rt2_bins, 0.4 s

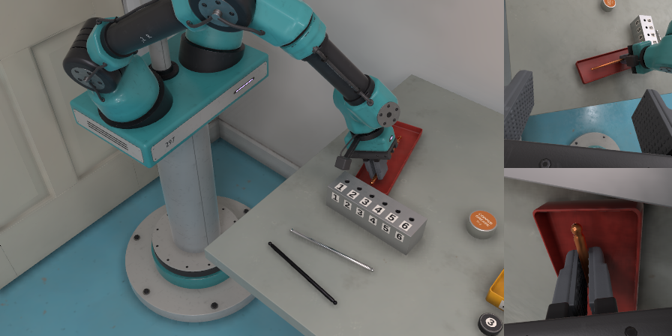R 625 21 27, 35 4 -93, -92 -17 -36, 7. L 484 319 344, 70 -38 -61, -35 -92 18, 94. Camera 994 -824 937, -46 53 -71, 78 63 -3

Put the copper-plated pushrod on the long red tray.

0 128 128 127 128 128 128 196 128 128 128 128 128 128 0
